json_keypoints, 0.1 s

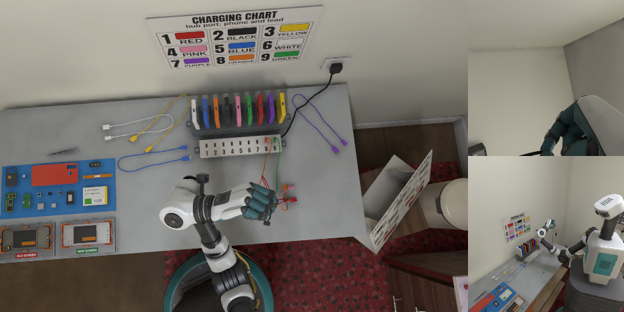R 341 -357 1310, -70 -68 -19, 33 -56 76, 0, tips 17 38 106, 20 47 107, 7 45 62, -10 43 56, -22 42 51. Base. Camera 365 -274 2091, 16 -6 -99, -42 -91 -1
{"arm": {"points": [425.9, -275.6, 1333.0, 338.0, -351.9, 1302.0, 344.7, -363.1, 1317.2], "thumb": [17.0, 37.7, 105.8], "index": [19.8, 47.1, 106.8], "middle": [6.7, 45.1, 62.3], "ring": [-10.5, 43.2, 55.6], "little": [-22.0, 42.2, 50.9]}, "base": [0.0, 0.0, 0.000]}

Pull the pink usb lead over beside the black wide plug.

{"arm": {"points": [425.8, -275.4, 1333.1, 337.8, -351.5, 1302.0, 344.6, -363.0, 1317.6], "thumb": [18.1, 43.5, 103.1], "index": [21.0, 41.6, 103.1], "middle": [6.7, 45.1, 62.6], "ring": [-10.7, 42.9, 55.5], "little": [-21.3, 41.3, 51.2]}, "base": [-1.0, 0.1, 0.058]}
